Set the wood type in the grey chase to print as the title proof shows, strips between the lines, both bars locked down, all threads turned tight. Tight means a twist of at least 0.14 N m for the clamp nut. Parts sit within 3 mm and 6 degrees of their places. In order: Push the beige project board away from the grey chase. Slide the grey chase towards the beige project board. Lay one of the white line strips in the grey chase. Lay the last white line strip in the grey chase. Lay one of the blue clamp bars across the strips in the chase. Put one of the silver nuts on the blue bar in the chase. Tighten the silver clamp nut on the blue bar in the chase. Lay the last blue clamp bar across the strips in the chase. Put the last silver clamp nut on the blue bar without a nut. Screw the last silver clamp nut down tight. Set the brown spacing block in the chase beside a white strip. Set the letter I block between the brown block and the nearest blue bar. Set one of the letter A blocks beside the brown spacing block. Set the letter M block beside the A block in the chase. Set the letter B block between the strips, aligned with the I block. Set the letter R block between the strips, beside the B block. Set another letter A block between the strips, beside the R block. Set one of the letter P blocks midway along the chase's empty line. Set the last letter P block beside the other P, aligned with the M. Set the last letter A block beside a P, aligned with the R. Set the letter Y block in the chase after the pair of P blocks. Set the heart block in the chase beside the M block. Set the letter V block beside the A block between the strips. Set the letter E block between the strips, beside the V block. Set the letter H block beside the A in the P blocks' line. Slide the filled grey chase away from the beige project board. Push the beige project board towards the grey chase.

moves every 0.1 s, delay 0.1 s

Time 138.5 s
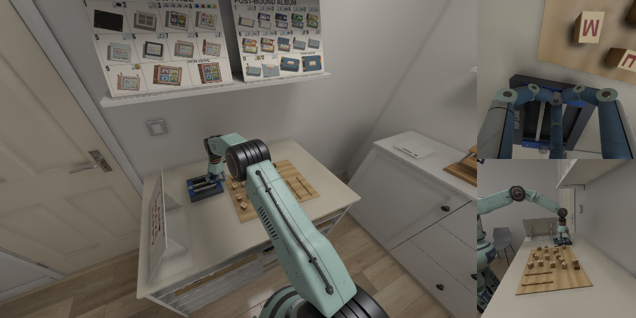C541 R474671406500600500517500402017t500484634i514508633m485509634e511572336

Rt500506496i493496495m509495494
hold
R500500500500504500500i494496495m508496495
R500500500500523500500
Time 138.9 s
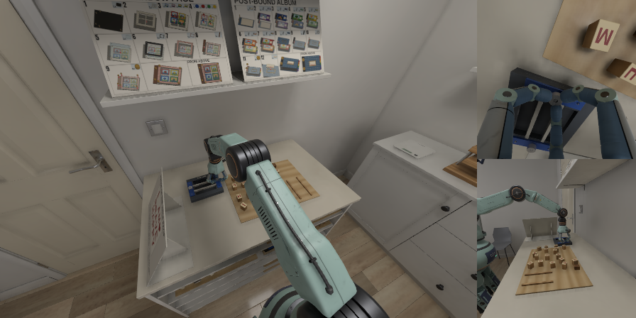C541 R474671406500600500526500403015t500484633i513508632m486508632e511572336

R499500500500544500500
R499500500500553500500
R499500500499554500500t500506496i492496495m508494494
R499500501499554500500t500507495i491495494m509493493
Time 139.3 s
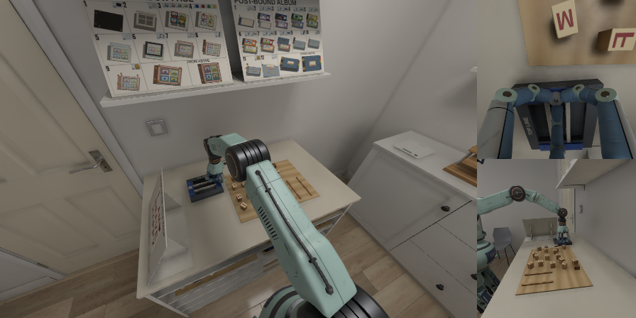C541 R474671406500600501471501404015t500484632i513507632m487509632e511572336

R500500501500555500500t500508495i490495493
R500500501500555500500m509492493
R499500501500555500500t500507496
R500500501500554500500
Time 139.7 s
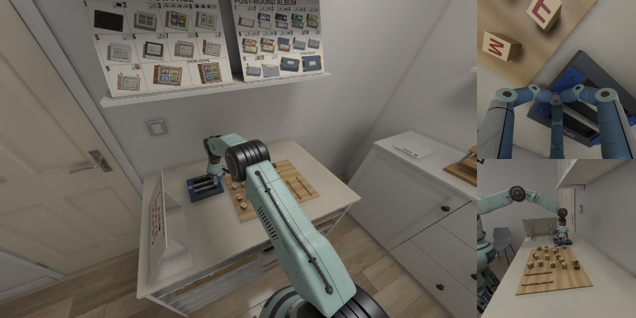C541 R474671406500600500410501457015t500484632i513507632m487509632e511573336

R500500502500554500500
R500499502499554500500
R500499502500554501500
R501500502500555501500
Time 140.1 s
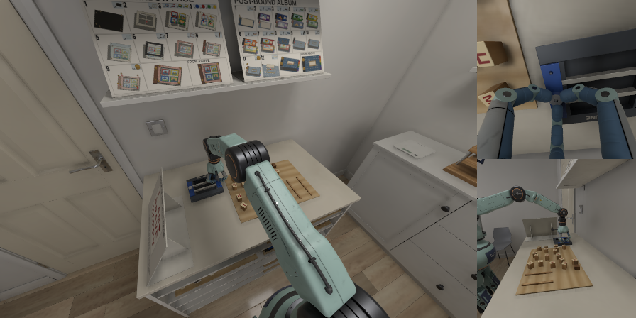C541 R474671406501600500407501537015t500484632i513507632m487509632e510574336

R501499501500554500500
R501499501500554500500
R501499501500555500500
R501499501500555500500
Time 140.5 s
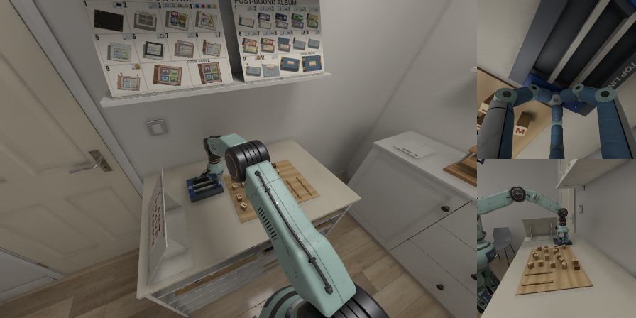C541 R474671406501600501465500594015t500484632i513507632m487508632e511573336

R501499501500554501500
R501499501500554501500
R502499501500555500500
R501499500500555500500
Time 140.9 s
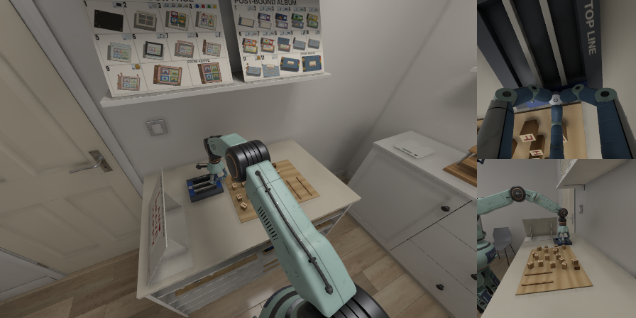C541 R474671406500600500547499589015t500484633i513507632m487508632e511573336

R501499500500554500500m508492493
R501499500500555501500
R501499500500555501500
R501499500499555500500
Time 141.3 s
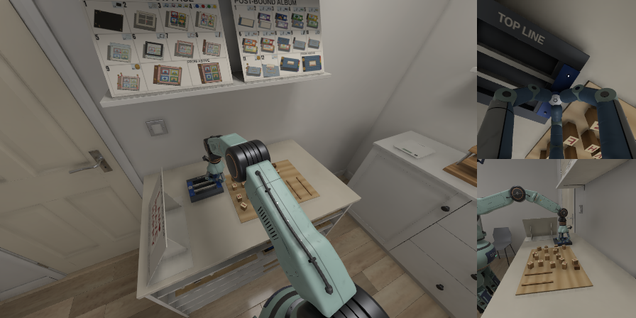C541 R474671406500600501597500525015t500484633i513507632m487508633e511573336

R500499499499554500500t500506496i493497495m507494494
R500500499500555500500t500502499i498499499m503498499
R500500499500547500500t500499500i501500500m499501500
R500500500500509500500t500496500i503501500m497502500
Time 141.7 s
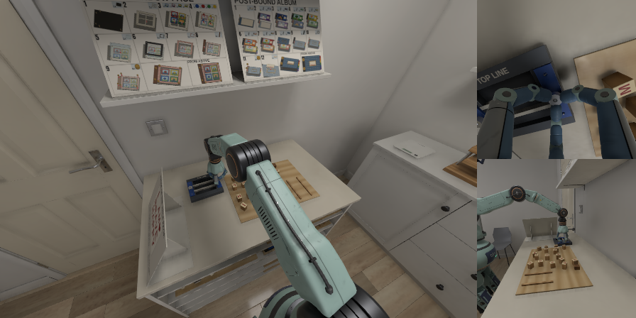C541 R474671406500600500584500445015t500483633i512507632m486507633e511573336

R500500501500467500500i504502500
R500500501500448500500
R500500500500446500500m498501500
R500500500500446500500
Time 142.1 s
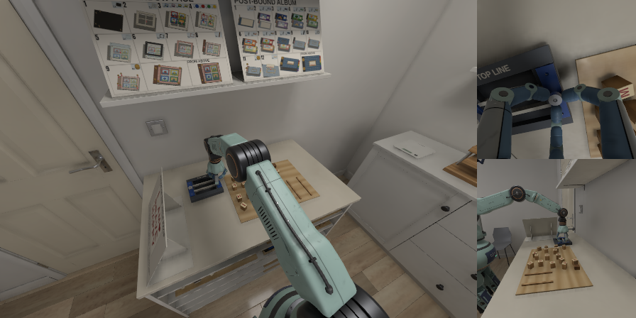C541 R474671406500600500595500470022t500480633i516509632m484509633e511573336

R500500501501445500500i501501501
R500500501501444500500
R500500500500445500500t500501500
R500500500500446500500
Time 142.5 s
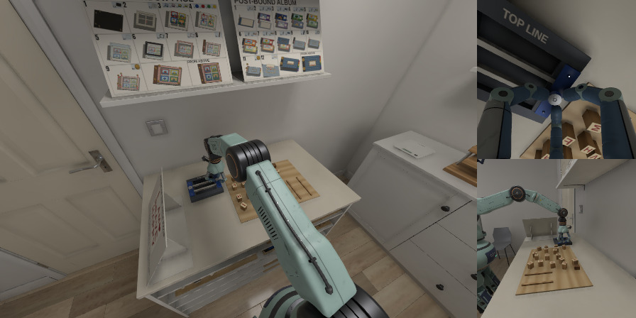C541 R474671406500600501586500550024t500479633i517510632m482510633e511573336

R500500501500446500500
R499500501500445500500
R499500500500445500500
R499500500501445500500
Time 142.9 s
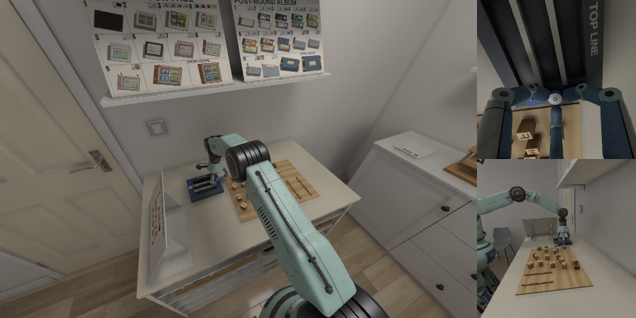C541 R474671407500600500522500598024t500480633i517510633m482510633e511573336

R500500500501446500500
R500500500500445499500
R499500500500445499500
R499500499500445500500
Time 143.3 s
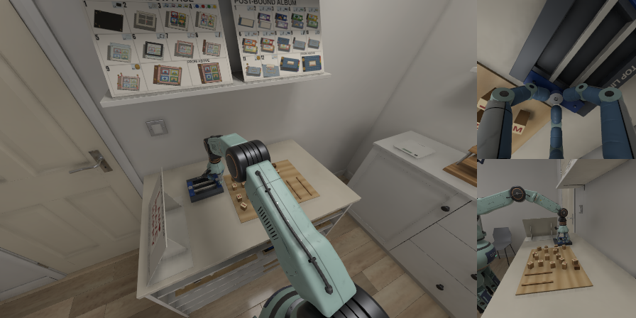C541 R474671407500600500442500581024t500480633i517510633m482510633e511573336

R500500499500445500500
R500500499500446500500
R500500499500446500500
R500500500500446500500
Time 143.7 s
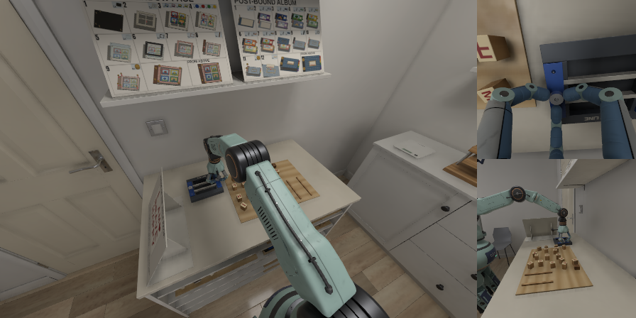C541 R474671406500600500401500511024t500480633i517510633m482510633e511573336

R500500500501445500500
R500500499501445500500
R500499499500446500500
R501500500500445500500
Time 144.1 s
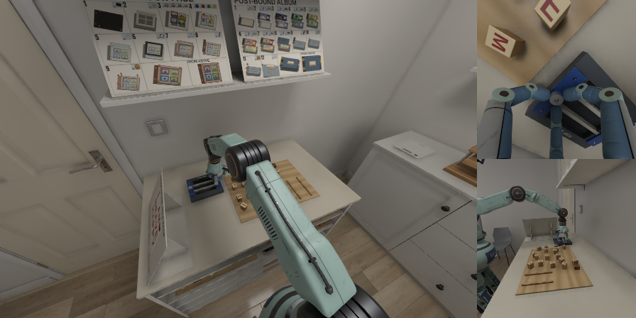C541 R474671406500600500425500434024t500480633i517510633m482510633e511573336

R501500500501445500500t500505500i496497500m505497500
R501500500501446500500
R500500500500450499500t500505500i496497500
R500501500500468499500t500499500i495498500m500500499
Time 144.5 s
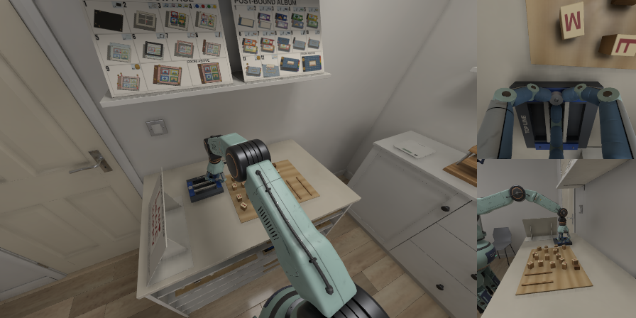C541 R474671406500600500508500400017t500484633i514508633m485508633e511573336

Rt500502498i496498498m505498497
Rt500505496i493496494m509496494
Rt500509495i490494492m512494492
R500500500500503500500t500507495i491495493m511495493
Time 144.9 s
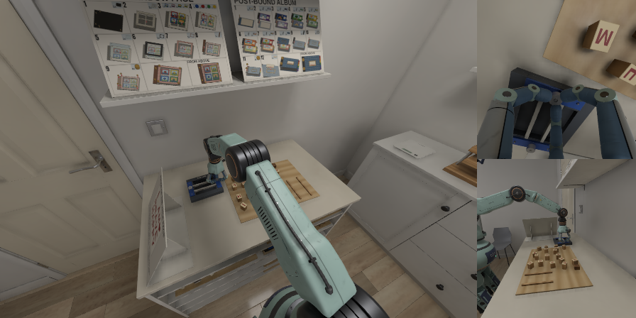C541 R474671406501600500527500404015t500484632i513507633m486508633e511573336

R500500500500519500500t500509495i490494493m512493492
R500500500500537500500i489494492
R499500500500544500500t500509494i488493491m513492491
R499500500500545500500t500511493i486492489m514491489
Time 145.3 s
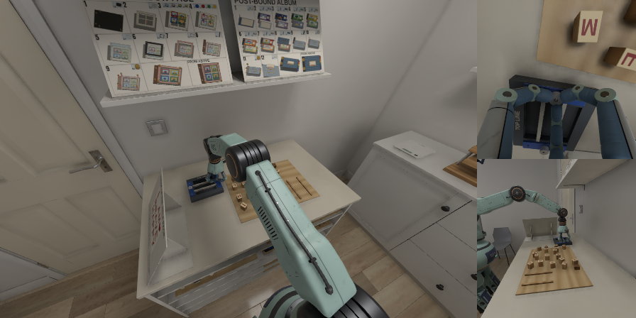C541 R474671406501600500498500400015t500484632i513507632m486508633e511573336

R499500500500546501500t500512492i484491488m516490487
R499500501500545501500t500513491i484491486m516489486
R499500501499545500500
R499500501499546500500
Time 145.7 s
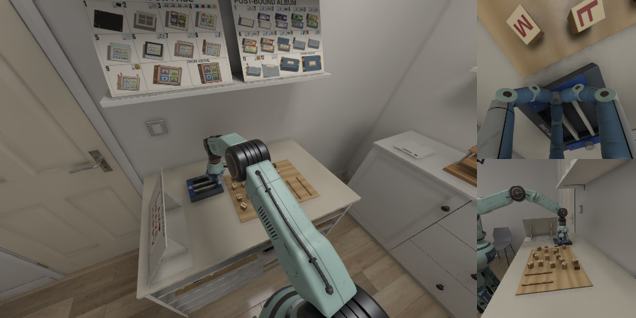C541 R474671406500600501435500424015t500485632i514507632m487508633e511572336

R500500501500545500500
R500500501500545500500
R500500501500546500500
R500500502500545500500
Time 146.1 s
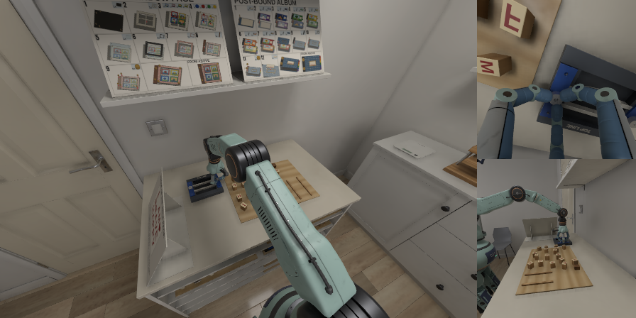C541 R474671406501600500401501483015t500485632i514506632m487508633e511573336

R500500502500545500500
R500500502500545501500i482492486
R500500502500545501500i482493486
R501500502500545500500m514488487
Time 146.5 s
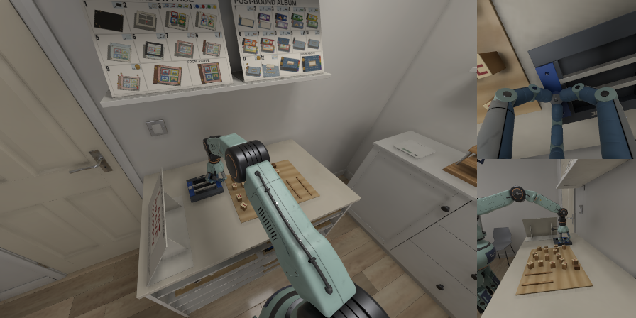C541 R474671406500600500413500550015t500484632i514506632m487508632e511573336

R501500502500545500500
R501500502500545500500
R501500502500546500500
R501500502500546501500
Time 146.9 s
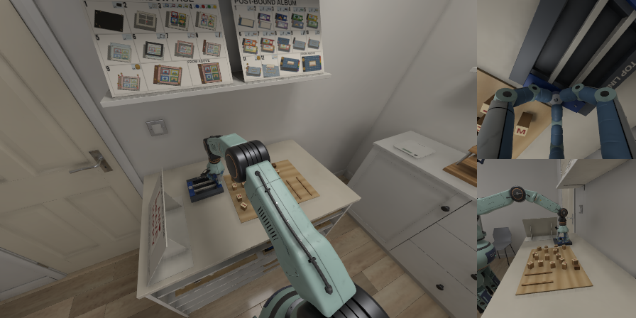C541 R474671406501600500465500594015t500484632i514506632m487508633e511573336

R501500501500545501500
R501500501500545500500
R501500501500545500500m514487487
R502500501500545500500
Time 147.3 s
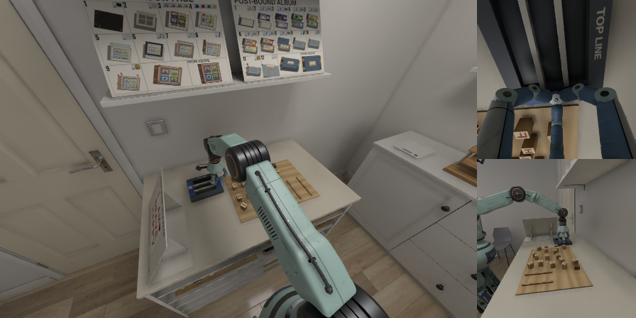C541 R474671406501600500541500591015t500484632i514506632m487508632e511573336

R502500501500546500500
R501500501500544500500
R501500501500533500500i481495486m513485487
R500500500500490500500
